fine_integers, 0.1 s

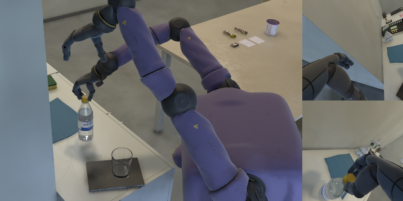R 614 -375 218, 0 -1 -100, 96 -26 1, 22, tips 18 18 106, 26 56 106, 7 56 107. L 543 -35 593, 0 0 -100, -100 0 0, 83, tips 17 11 104, 26 -92 107, 7 -92 107. Camera 349 945 1144, 0 -82 -57, -100 -5 8
61419,-37509,21781,24863,18990,-71,2238,1818,1841,10556,2632,5636,10648,718,5640,10650,54258,-3518,59303,22226,-22198,-47,8260,1675,1078,10424,2632,-9175,10657,718,-9175,10657

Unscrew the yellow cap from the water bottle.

61401,-37444,22118,24859,18995,-70,727,1834,4371,9739,2632,3921,9924,718,4626,10325,54259,-3702,58998,22153,-22124,144,8260,1675,1078,10424,2632,-9175,10657,718,-9175,10657
